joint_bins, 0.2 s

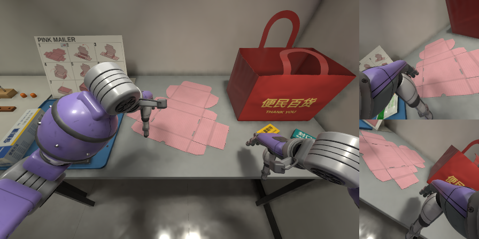R joints 24 68 -14 144 34 -76 55, 377 -248 847, -5 0 -100, 100 0 -5, 96, tips 15 -12 123, 21 106 124, 4 106 125, -13 107 122. L joints 69 28 -39 128 25 -110 50, 483 100 921, 0 0 -100, -100 0 0, 96, tips 15 12 123, 21 -106 124, 4 -106 125, -12 -107 122. Torso joints 388. Base. Head 0 49. Camera 178 0 1265, 66 0 -75, 0 -100 0

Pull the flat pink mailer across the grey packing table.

169 98 103 115 122 97 124 255 128 128 128 128 128 128 128 128 128 128 128 128 131 133 134 103 139 153 106 255 128 128 128 128 128 128 128 128 128 128 128 128 128 128 128 128 128 128
